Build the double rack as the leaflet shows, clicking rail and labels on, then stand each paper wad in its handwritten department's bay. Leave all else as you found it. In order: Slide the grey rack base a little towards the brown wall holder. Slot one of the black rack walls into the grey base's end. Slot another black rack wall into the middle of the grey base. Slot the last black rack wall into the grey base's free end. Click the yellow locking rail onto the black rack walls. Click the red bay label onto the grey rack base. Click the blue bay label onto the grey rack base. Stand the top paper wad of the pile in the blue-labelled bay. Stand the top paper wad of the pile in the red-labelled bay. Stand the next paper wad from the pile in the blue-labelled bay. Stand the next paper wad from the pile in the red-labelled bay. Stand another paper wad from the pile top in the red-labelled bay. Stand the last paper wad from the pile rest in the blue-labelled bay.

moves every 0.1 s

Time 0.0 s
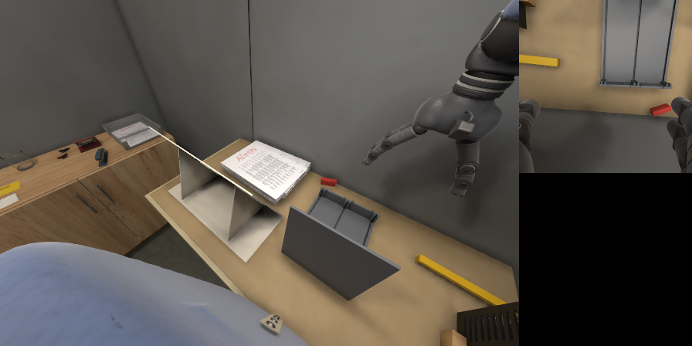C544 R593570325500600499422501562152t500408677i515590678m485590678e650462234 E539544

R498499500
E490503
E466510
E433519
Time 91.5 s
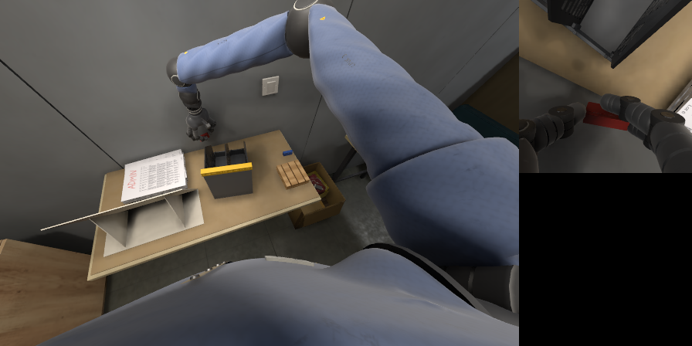C556 R433660417494599516426507433033t500465676i515503675m485537678e535535378 E495556

R563487509499509499500e553490506
R564492509499508499500e552493504
R562494509499508500500e554494501
R562495509500508500500
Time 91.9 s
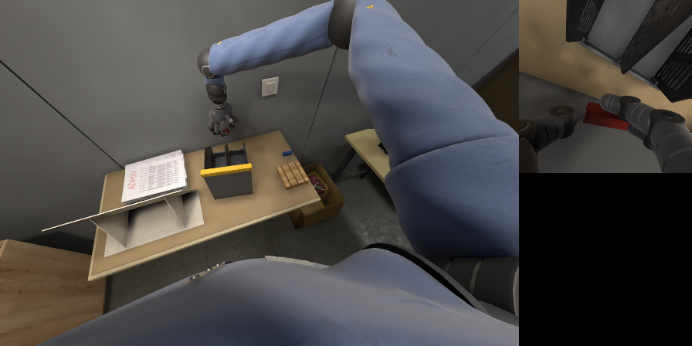C557 R461657422496599516418506443033t500465676i515503675m485537678e560531379 E495556

R562494508500508499500
R562496508499508499500
R560506508499509499500e547503494
R555522508500509499500e537511495
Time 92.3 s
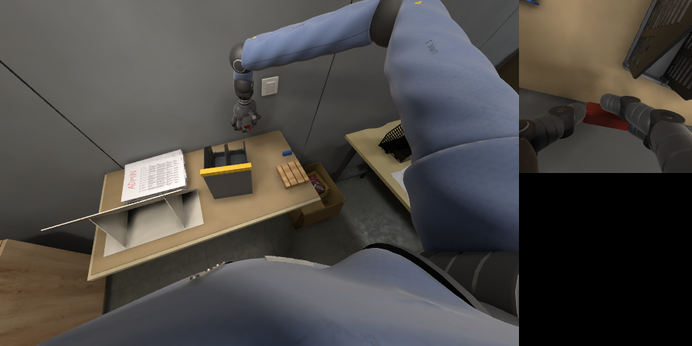C557 R488657426498599516412506454033t500465676i515503675m485537678e583531377 E495556

R545538506500509499500
R531550504500509500500
R521550503501507500500
R512541501501505500500e502529502
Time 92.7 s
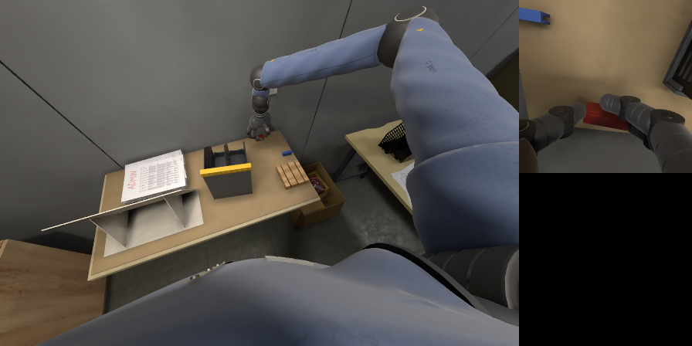C557 R504677428500599516406506465033t500465676i515503675m485537678e592544376 E495556

R507529500e498519501
R503521499501502500500
R502516498
R501515498
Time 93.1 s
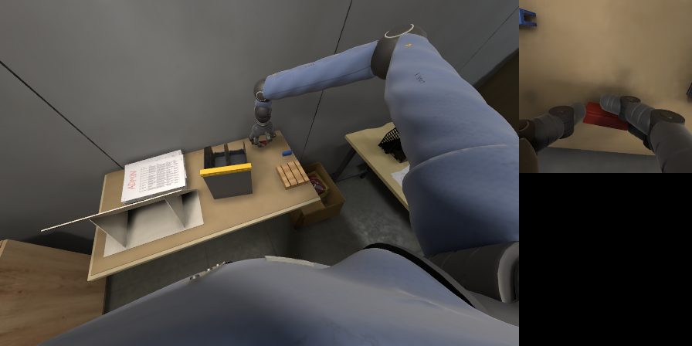C557 R507689429501599516405506469033t500465676i515503675m485537678e592550376 E495556

R499510499
R499504499
hold
hold
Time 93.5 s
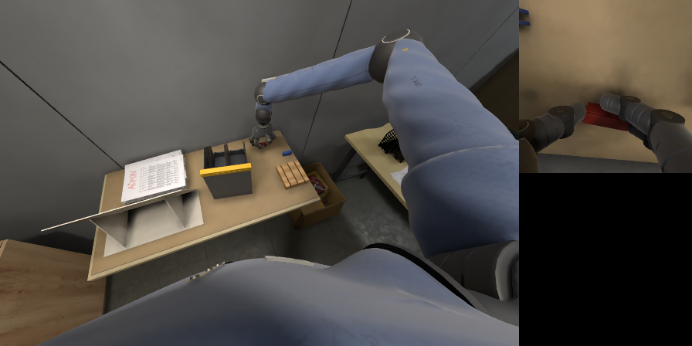C557 R507691429500599517405506469033t500465676i515503675m485537678e592552376 E495556

Rt500506499m500491499
R499499499t500502500m500497500
Rt500499500i500501500m500501500
Rt500498500i500503500m500502500
Rt500497500i500504500m500503500
Rt500496500i500505500m500504500
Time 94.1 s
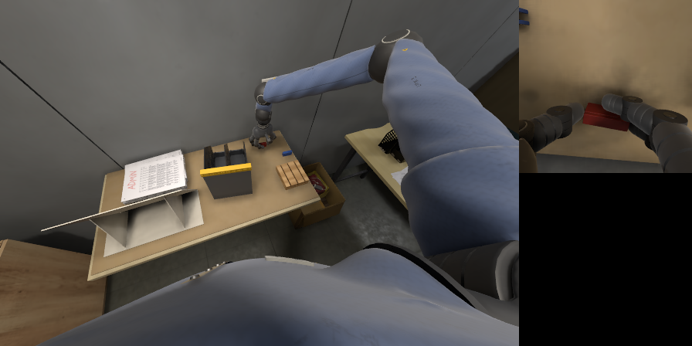C557 R507692429500599517405506469038t500462676i515505675m485540678e592552376 E495556

Rt500488500i500523502m500512500
Rt500487500i500534503m500512500
Rt500492500i500533502m500507500
Rt500499500i500523501m500501500
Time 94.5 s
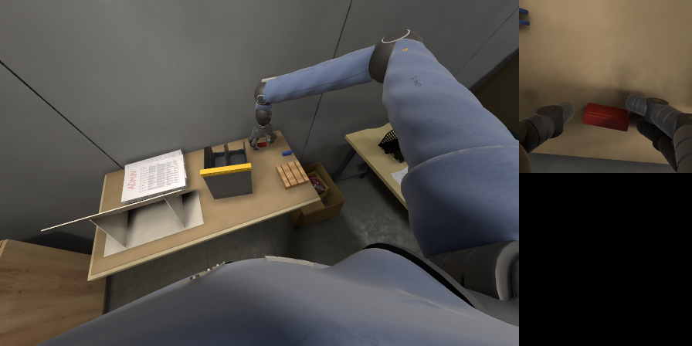C557 R507691429501599517405506469071t500450676i515538678m485550678e592552376 E495556

Rt500502500m500496500
Rm500495500
hold
hold
hold
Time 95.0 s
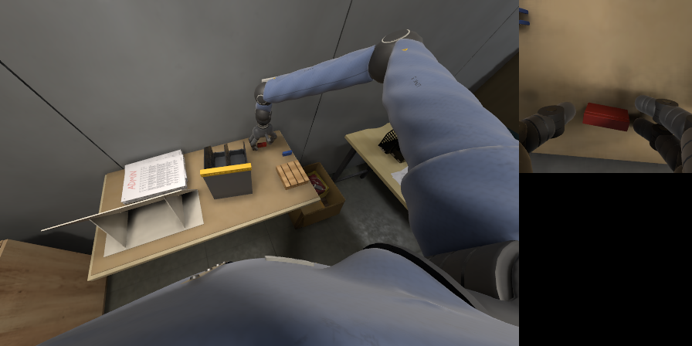C557 R507691429501599517405506469071t500452676i515545678m485546678e592552376 E495556

hold
R499485497
R498472496500498499500t500504500i500496500m500496500
R498471497499491499500t500512500i500488500m500488500e500480500
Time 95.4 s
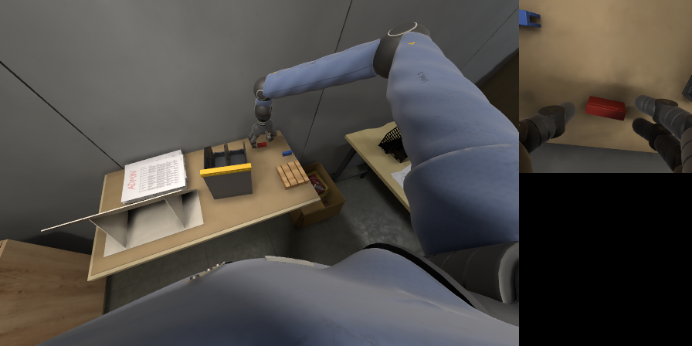C557 R506684428501599517406506466067t500454676i515543678m485544678e593549376 E495556

R499479498498483498500i500488500m500488500
R499486500497475497500t500512500i500488500m500488500
R499492502496471496500t500511500i500488500m500488500
R499495503496469496500t500503500i500497500m500497500e489488502
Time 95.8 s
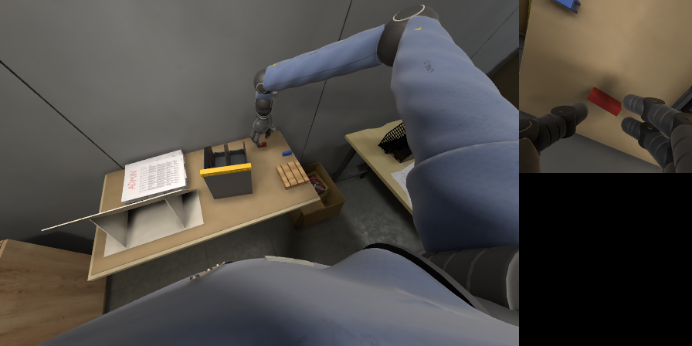C557 R506679429500599512427508432038t500469676i515529678m485529678e592541376 E495556

R498494503497469497500t500514496i500489497m500489497e488488502
R498495502497469497500t500504500i500497500m500496500e487489502
R498496501497468497500e486489502
R499498501497469497500t500504499i500496499m500496499e485490502
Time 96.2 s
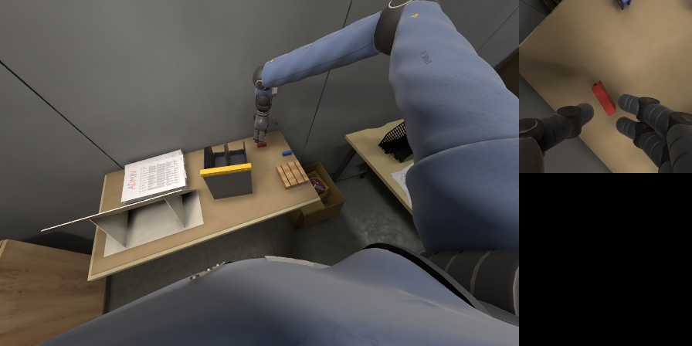C557 R506678430499600506468506405028t500474676i515525678m485524678e586535377 E495556

R499499502497469498500t500519493i500485495m500485495
R498501502497469498500t500504499i500496499m500496499e490503502
R499502501497471499500t500494503i500505502m500505502e494509502
R499502500498478499500m500509503
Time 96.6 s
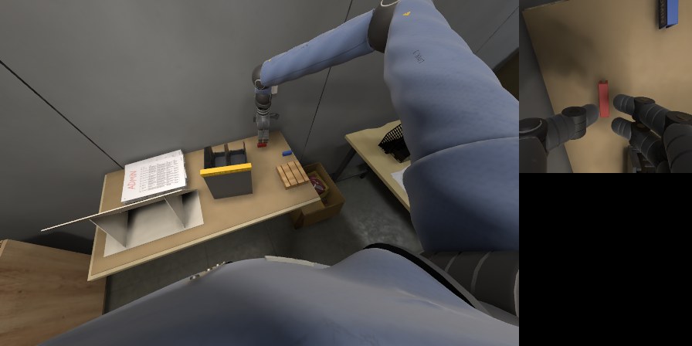C557 R506679431500600501513501401020t500479675i515521677m485521677e582534377 E495556

R499500500499486499500
R498499499499493500500
R499499499500498500500
hold
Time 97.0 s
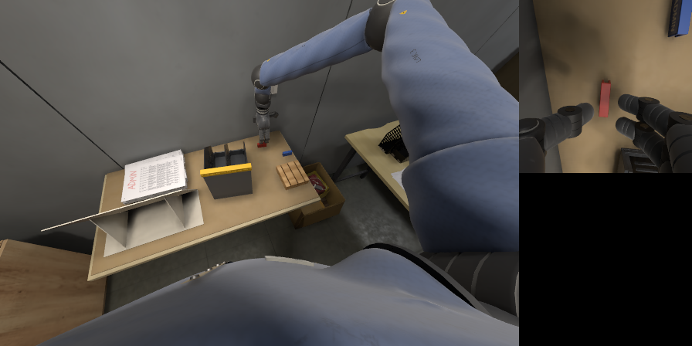C557 R506680431500600500522500402027t500475677i515524678m485524678e580533378 E495556

hold
R500508500
R501517501
R500520500500501500500
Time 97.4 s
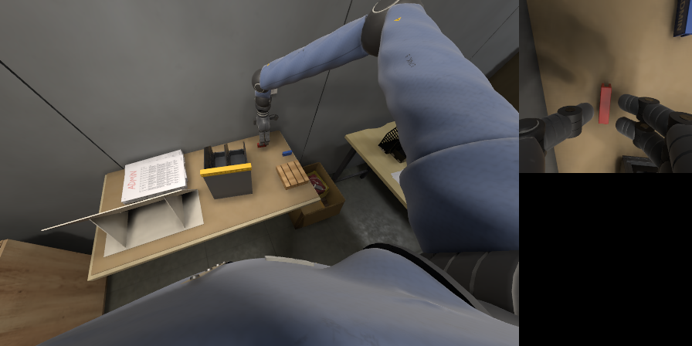C557 R506685432500600500522500402027t500474677i515524678m485524678e580536378 E495556

R499517500t500504500i500496500m500497500
R499514499t500505500i500495500m500496500
R499510498t500505500
R499505498t500505500i500495500m500496500
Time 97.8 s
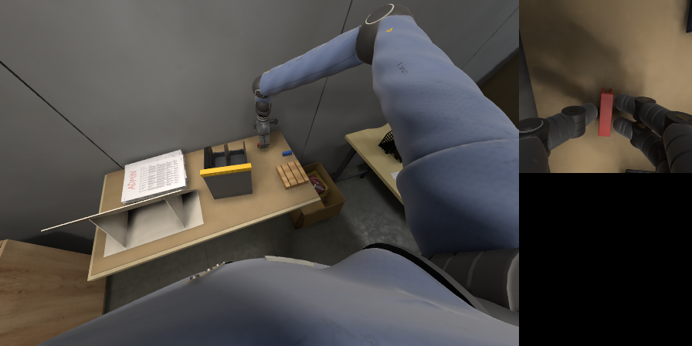C557 R506691431500600500521500402019t500479677i515520678m485520678e579541378 E495556

Rt500505500i500495500m500496500
Rt500505500i500495500m500496500
Rt500505500i500495500m500496500
Rt500501500i500499500m500499500
Rt500513494i500490496m500491496
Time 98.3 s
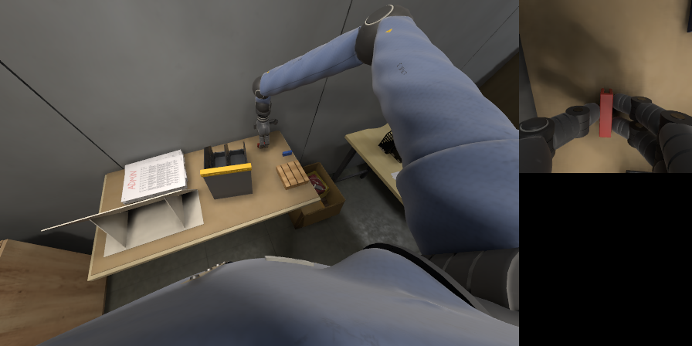C557 R506691432500600500521500402012t500483677i515517679m485518678e579542379 E495556

Rt500526486i500480490m500481491
Rt500534479i500473486m500474487
R499496499t500532481
R499486499i500473487m500474488
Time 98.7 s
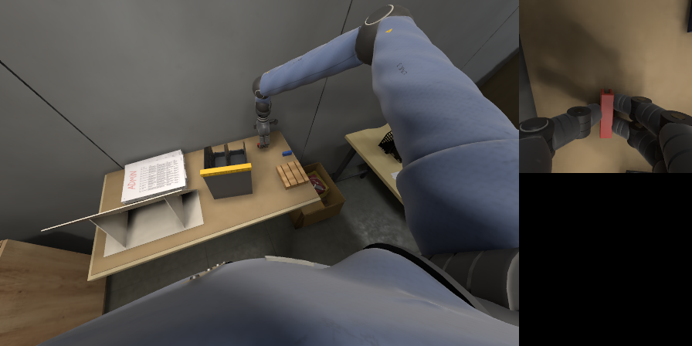C557 R506691432500600500521500402008t500486675i515516678m485517677e579541378 E495556

R499473499
R499457498e514489497
R498447498
R491447496499501499500
